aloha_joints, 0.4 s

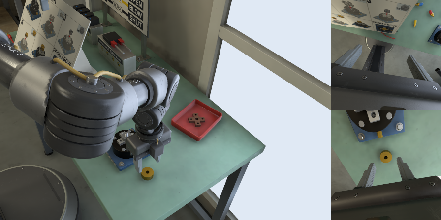R joints 99 79 -122 110 -67 -6 -150, 360 -535 64, 0 0 -100, 100 -3 0, 52. L joints 134 -3 -94 119 -60 34 -140, 315 -33 351, 0 0 -100, 0 -100 0, 110. Torso joints 810. Camera 53 -922 749, 49 53 -70, 78 -62 7
[2.332, -0.060, -1.639, 2.081, -1.047, 0.591, -2.435, 1.00, 1.720, 1.385, -2.132, 1.916, -1.170, -0.109, -2.610, 0.47, 0.810]

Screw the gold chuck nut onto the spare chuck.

[2.333, -0.060, -1.639, 2.082, -1.047, 0.591, -2.435, 1.00, 1.625, 1.347, -2.155, 1.864, -1.056, -0.134, -2.634, 0.47, 0.810]
